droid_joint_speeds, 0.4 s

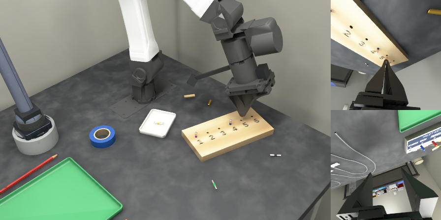R joints -3 -29 130 42 86 8, 315 -296 123, 59 3 -81, 13 98 13, 75. L joints -18 -8 130 34 89 1, 329 385 46, 39 11 -91, -32 95 -2, 3. Camera 713 -217 631, -57 52 -64, 70 72 -4

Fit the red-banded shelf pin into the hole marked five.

[0.00, 0.00, 0.00, 0.00, 0.00, 0.00, 0.00, 0.00, 0.04, 0.02, -0.03, 0.01, 0.00, 1.00]
